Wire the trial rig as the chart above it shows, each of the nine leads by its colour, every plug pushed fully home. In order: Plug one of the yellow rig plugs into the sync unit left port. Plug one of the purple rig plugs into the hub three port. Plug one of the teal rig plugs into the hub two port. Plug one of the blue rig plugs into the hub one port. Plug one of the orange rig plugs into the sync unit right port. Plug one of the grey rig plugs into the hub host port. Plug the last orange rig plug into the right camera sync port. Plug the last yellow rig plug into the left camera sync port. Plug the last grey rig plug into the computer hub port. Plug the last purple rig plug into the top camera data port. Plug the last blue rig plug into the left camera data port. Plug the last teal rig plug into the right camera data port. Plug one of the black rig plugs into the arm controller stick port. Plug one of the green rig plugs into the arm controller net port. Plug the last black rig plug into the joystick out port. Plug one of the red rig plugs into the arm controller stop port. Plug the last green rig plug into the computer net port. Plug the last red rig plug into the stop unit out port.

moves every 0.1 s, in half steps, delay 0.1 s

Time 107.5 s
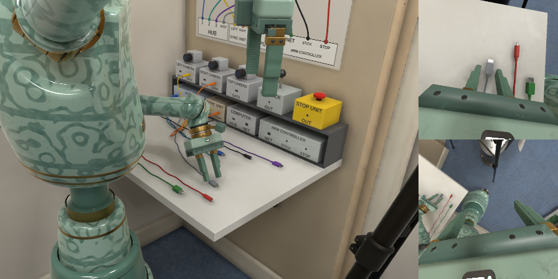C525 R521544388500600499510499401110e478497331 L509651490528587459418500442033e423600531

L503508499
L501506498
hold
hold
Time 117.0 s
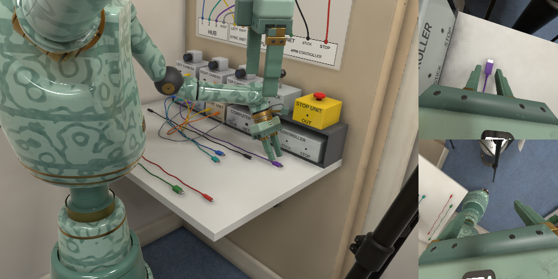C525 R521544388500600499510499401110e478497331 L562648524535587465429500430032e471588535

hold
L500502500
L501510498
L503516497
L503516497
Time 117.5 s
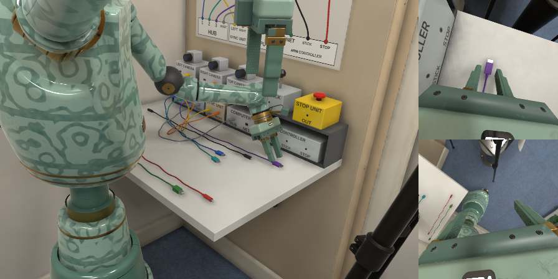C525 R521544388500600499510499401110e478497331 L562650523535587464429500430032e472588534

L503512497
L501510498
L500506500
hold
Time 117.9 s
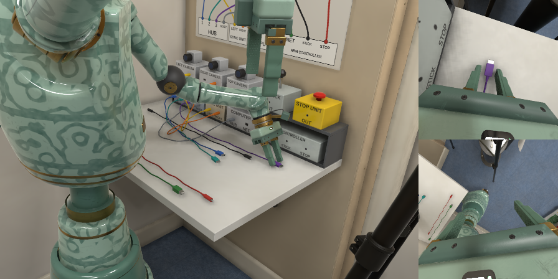C525 R521544388500600499510500401110e478497331 L563652523535587464429500430032e473587534

hold
hold
L500502500500500500468
hold
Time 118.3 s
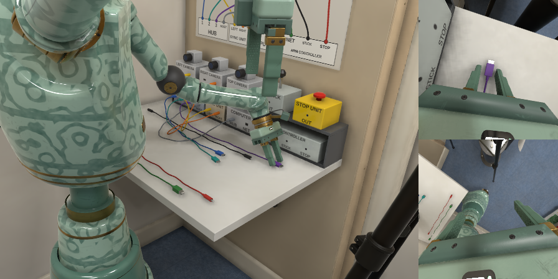C525 R521544388500600499510500401110e478497331 L563652523535587464429500430016e473587534

hold
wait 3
L495476502500492500500
L491450507500484500500
L484436522500476500500e458522506
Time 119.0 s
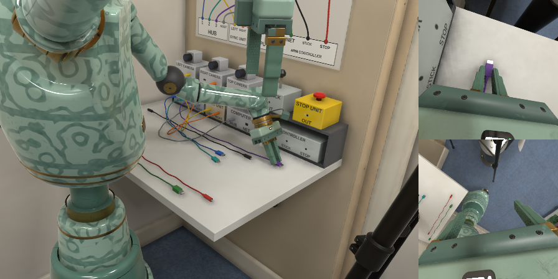C525 R521544388500600499510500401110e478497331 L562649523537587466432500427016e469589535

L475434536500468500500
L467444546499464502500
L465456551499464502500
L461466556499462502500
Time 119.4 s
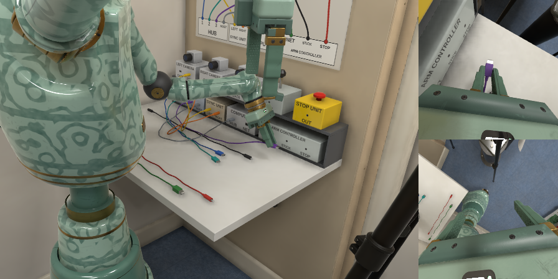C525 R521544388500600500510500401110e478497331 L556636531544587476452500413016e459594537

L460470558499462502500
L460470558499462502500
L460470558501464503500
L460470558501464503500e472510496
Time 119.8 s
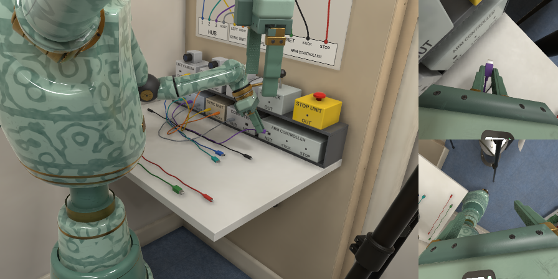C525 R521544388500600499510500401110e478497331 L548629544548587489478500402016e450596539

L460470558500462500500
L461470556500462500500
L461468556501462503500
L460468554501462503500
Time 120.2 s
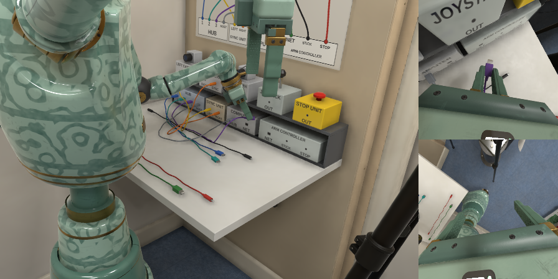C525 R521544388500600499510500401110e478497331 L539623556549587503506500400016e445598538

L459468551500462500500
L456468552500462500500
L456470552502462501500
L459474551502462501500
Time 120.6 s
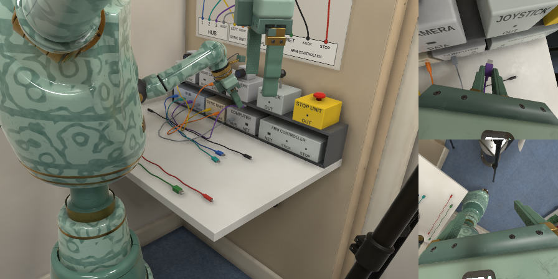C525 R521544388500600499510500401110e478497331 L530616567546587516534500406016e442599536

L462478552500462500500
L472484554500464500500
L483492555502466501500
L496500547503474499500
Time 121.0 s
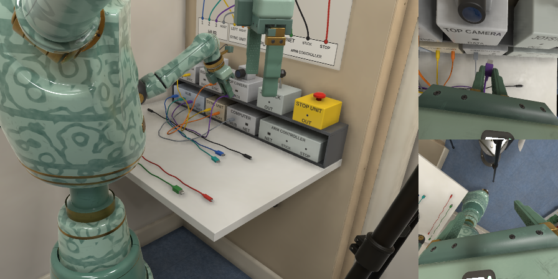C525 R521544388500600499510500401110e478497331 L523612579540587529559500419016e444599535

L508506537503482499500
L511506523502490501500
L509502512
L504500506
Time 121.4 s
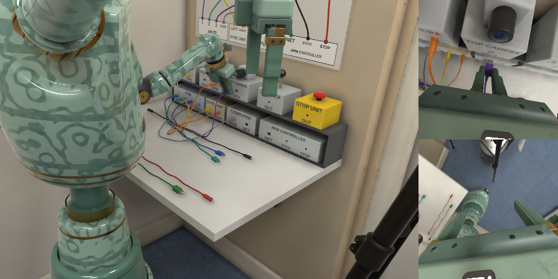C525 R521544388500600499510499401110e478497331 L524613586536587534568501427016e447598537

hold
hold
L503498503
L507496509
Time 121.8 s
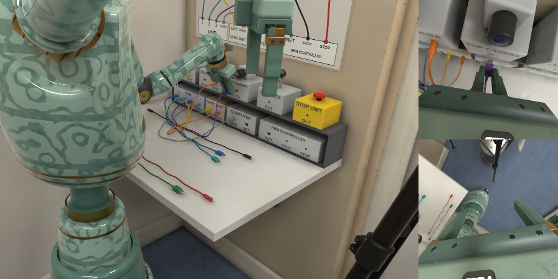C525 R521544388500600499510500401110e478497331 L525613587536587534568501427016e447597538

L509496510
L507498509
L507500509
L509500510
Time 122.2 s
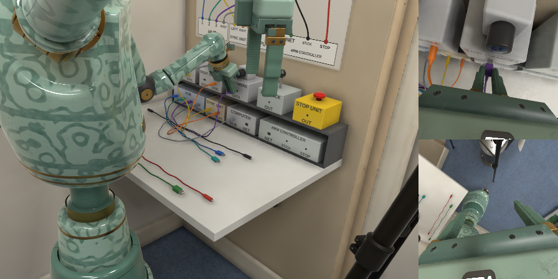C525 R521544388500600499510500401110e478497331 L527613589536587534568501427016e449596539

L511498510
L513498511
L514500514
L516500516
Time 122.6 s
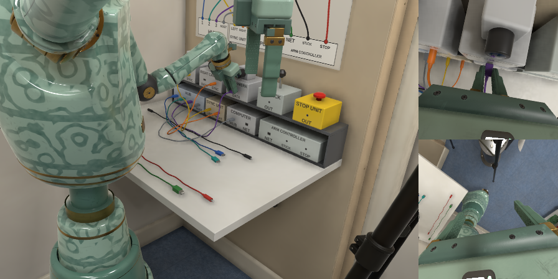C525 R521544388500600500510500401110e478497331 L528613590535587534568501426016e451595541

hold
hold
hold
L504500506
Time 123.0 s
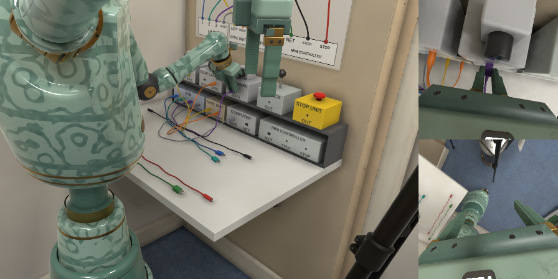C525 R520544388500600500510500401110e478497331 L528612590535588533568501426016e452595541

L500500500501500496516
L498498499501500496500
hold
hold
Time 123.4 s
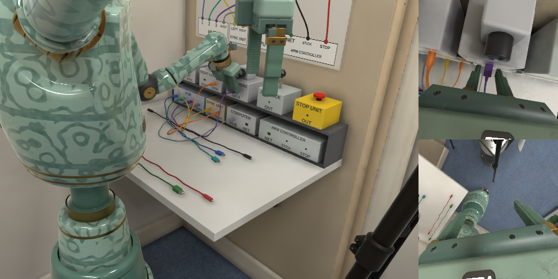C525 R521544388500600499510499401110e478497331 L529612590536587534568500426032e451596541

hold
hold
hold
L491476490500506500500
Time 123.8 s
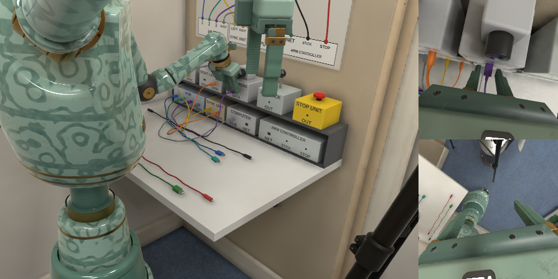C525 R521544388500600499510499401110e478497331 L528612590536587534568500426032e450596540

L481454476502514501500
L476454460503526499500
L471464449503534499500
L473484444503536499500
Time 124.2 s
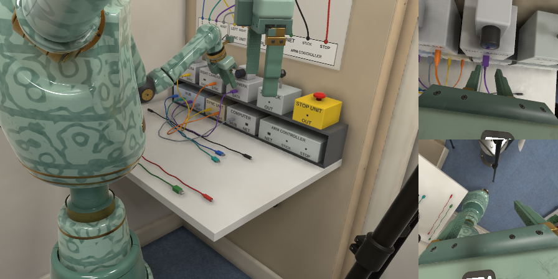C525 R521544388500600499510500401110e478497331 L523603582543586529554501416032e448597537

L478504443503536499500
L482520443503538499500
L484532443501538498500
L488538449501538498500
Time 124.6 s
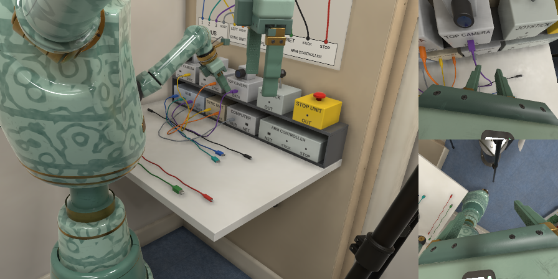C525 R521544388500600499510500401110e478497331 L519607570550585517528503404032e436600535

L491544452501538498500
L494548458500536500500
L497548461500536500500
L497546461500538500500
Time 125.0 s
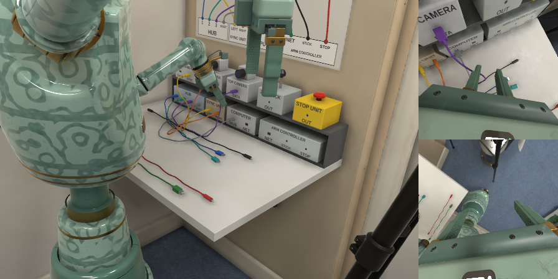C525 R521544388500600499510500401110e478497331 L518616561553585505504503400032e428600535

L496546464499538502500
L493542466497536501500
L490540467497536501500
L489538466499536502500e491496507
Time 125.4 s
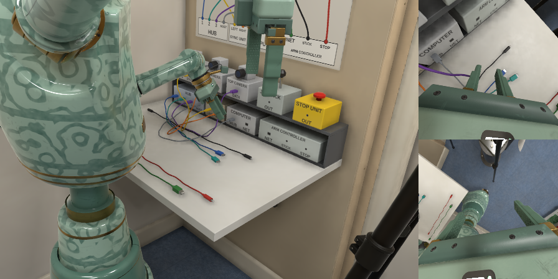C525 R521544388500600499510500401110e478497331 L517627552551585487472502404032e422598538

L488534468499536502500e495496507
L486536467499536504500e497496509
L486542467499536504500
L490550469499536502500
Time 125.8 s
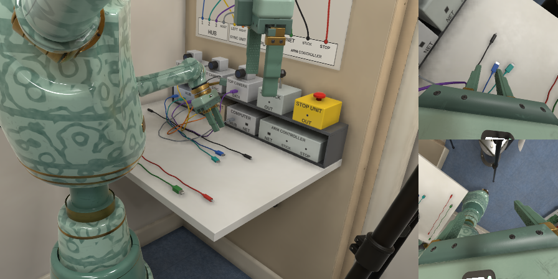C525 R521544388500600499510500401110e478497331 L514636545543586474447501415032e421598540

L495556471499534502500
L501552479499526502500
L503542486500516500500
L501524492
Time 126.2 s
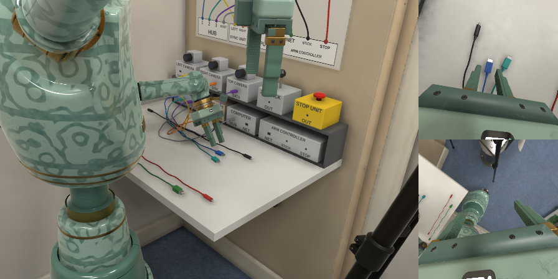C525 R521544388500600499510499401110e478497331 L514647540536586465430500428032e424598541

L501508498502502501500
hold
hold
L503508499
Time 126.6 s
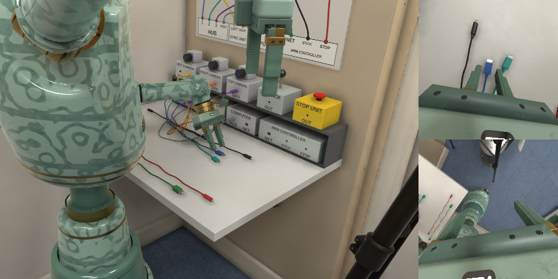C525 R521544388500600499510500401110e478497331 L514649540536587465430500429032e424598540

L503518499e507506487
L503518499
L503512499
L501508498
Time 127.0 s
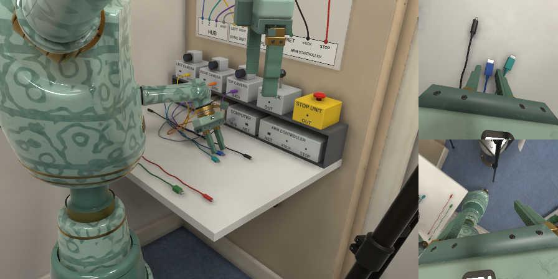C525 R521544388500600499510499401110e478497331 L515652540535587465430500429032e426599539

L501506498
hold
hold
L500502500500500500468
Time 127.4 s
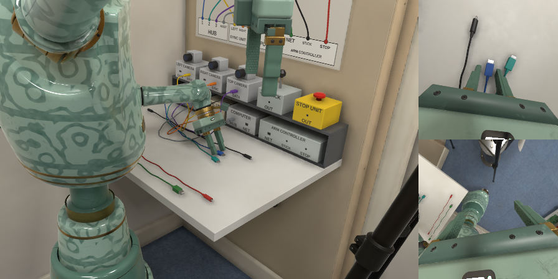C525 R521544388500600499510499401110e478497331 L515653540536587465430500429032e426599538

hold
hold
hold
hold
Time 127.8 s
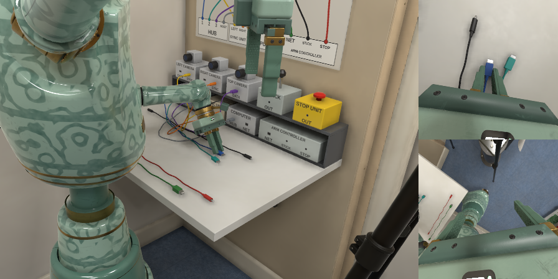C525 R521544388500600499510499401110e478497331 L515653539535587465430500429016e426599538

hold
L498476506500494500500
L493448513500488500500
L482426527500484500500e471490515
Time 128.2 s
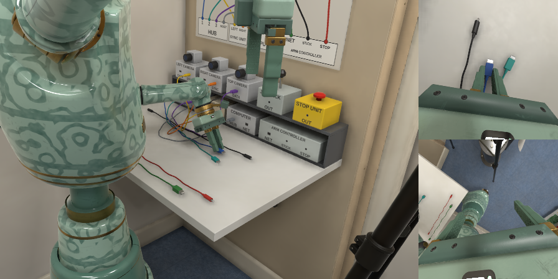C525 R521544388500600499510499401110e478497331 L514647541537587467433500426016e424598540

L473416541498480499500e466486524
L466416554498478499500e460482535
L461420563500478500500e461476539
L458426566499476502500e460472541
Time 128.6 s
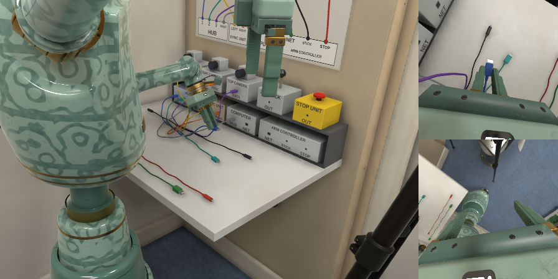C525 R521544388500600499510500401110e478497331 L507629552543586474446501416016e415594546

L456428569499476502500e460470541
L455432573500476500500e461468539
L454436577500476500500e459466537
L450440580500476500500e463464533
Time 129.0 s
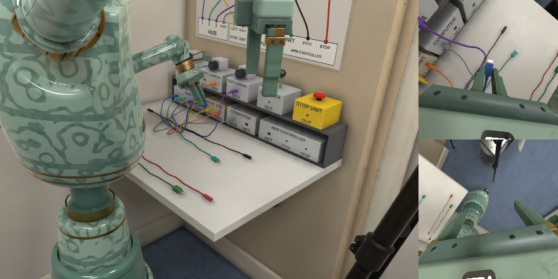C525 R521544388500600500510500401110e478497331 L497614568547587482463500407016e406587554

L452444583500474500500e465466528
L451448584500472500500e469468523
L450454586499472502500e472472518
L449462590500470500500e478476515
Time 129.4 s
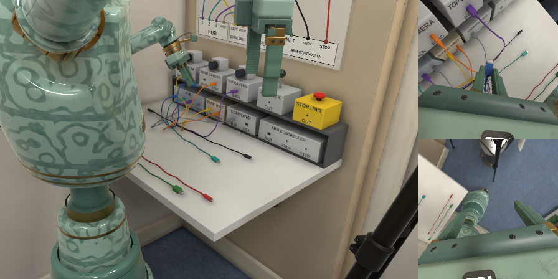C525 R521544388500600500510500401110e478497331 L486603587550586491483500401016e399580559

L448470592502468501500e479480512
L448478594502464501500e487484508
L449486596502462501500e494490504
L452498593500462500500e501498503
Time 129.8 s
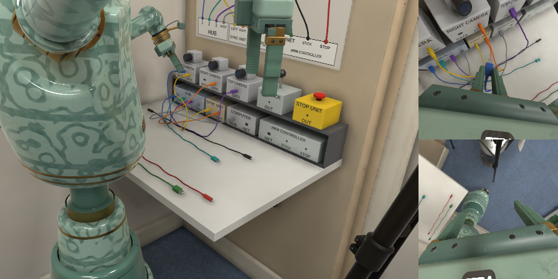C525 R521544388500600500510500401110e478497331 L475598607550586505509500400016e396577561

L456510588502462501500e508502503
L462518584501462503500e514506503
L465524581501462503500
L470532579502462501500
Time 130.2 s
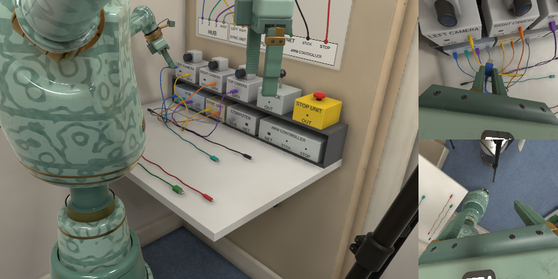C525 R521544388500600500510500401110e478497331 L466601626546587518537500407016e398577562

L477536577502462501500
L488540574502462501500
L501542570502464501500
L509536558502472501500
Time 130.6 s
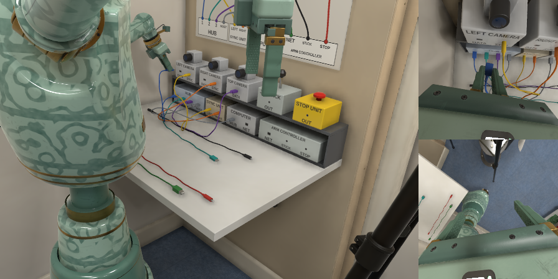C525 R521544388500600500510500401110e478497331 L463610642540587530561499421016e405579565

L515526541502482501500
L515514524502490501500
L511506512
L507500505
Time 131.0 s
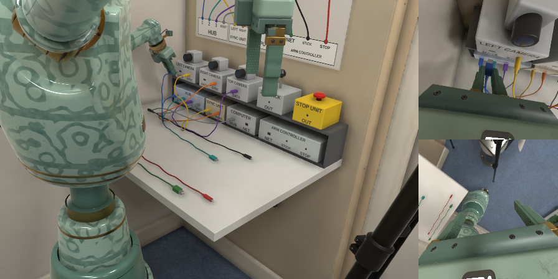C525 R521544388500600499510500401110e478497331 L466613648536587534568500427016e410578568

hold
L500500500
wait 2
L504498506
L509498512
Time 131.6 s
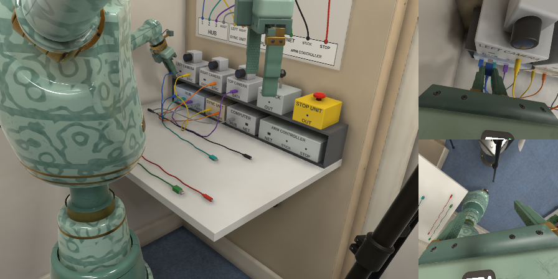C525 R521544388500600499510499401110e478497331 L466613649536587534568500427016e411578569

L511498512
L511500510
L509498510
L509500510
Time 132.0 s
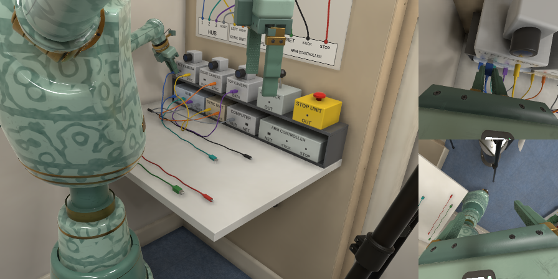C525 R521544388500600499510499401110e478497331 L469613652536587534568500427016e413576571

L511500510
L512500513
L516500516
L516500516
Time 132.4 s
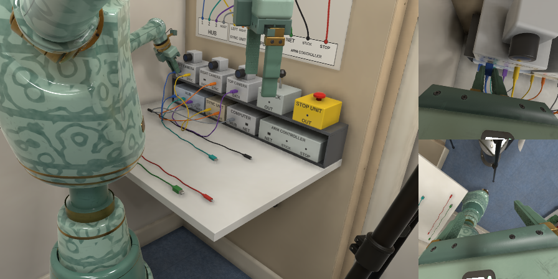C525 R521544388500600500511500401110e478497331 L470613653536587533568500426016e415575573

L511500512
hold
hold
hold
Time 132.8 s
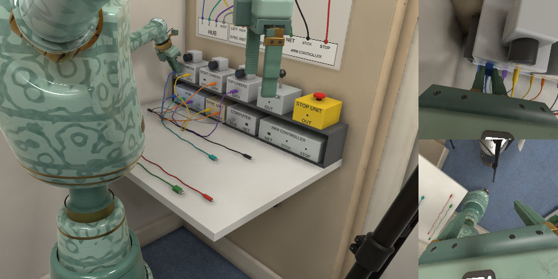C525 R521544388500600500511500401110e478497331 L470613653535588532568500426016e416575573

L502500505
L496500499503500497516
L497500497
hold
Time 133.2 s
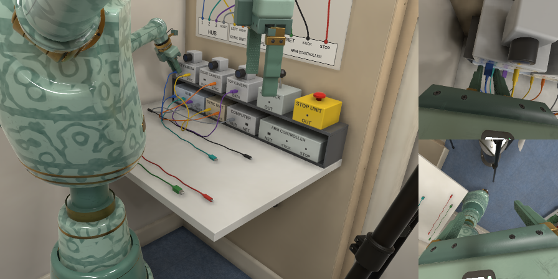C525 R521544388500600499510499401110e478497331 L470613653536587533568500426032e415576572

hold
hold
hold
L494476492500506500500e494502498
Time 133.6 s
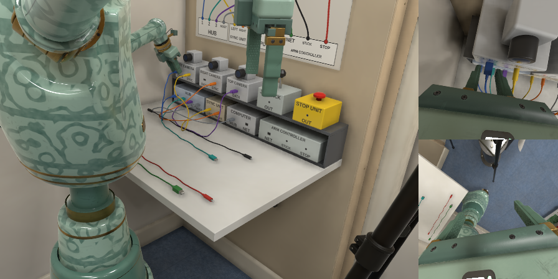C525 R521544388500600499510499401110e478497331 L470613653536587534568500426032e415576572

L490450475500514500500
L496440452500524500500
L506440430500532500500
L517454415500534500500
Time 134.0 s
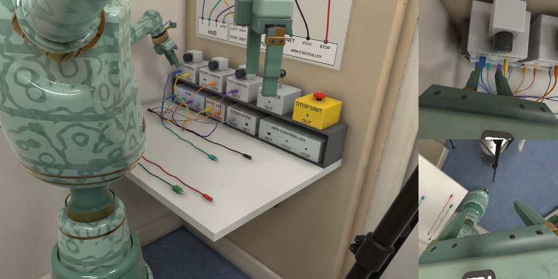C525 R521544388500600499510499401110e478497331 L470601643542586528555501416032e408576570

L525470405499536502500
L533482401497538501500
L536492398498538499500e483510481
L537500396498538499500e488514479
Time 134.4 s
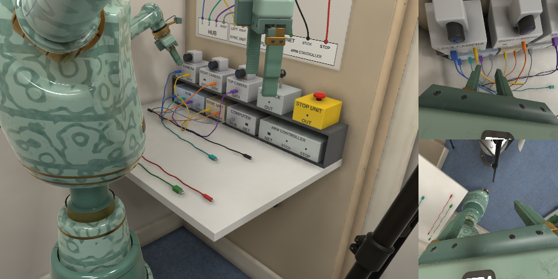C525 R521544388500600499510499401110e478497331 L476597622547587516530501405032e403577566

L537506394498538499500e490510481
L538510393498540499500e493508485
L537516394498540499500e497512484
L537522396498538499500e502514484
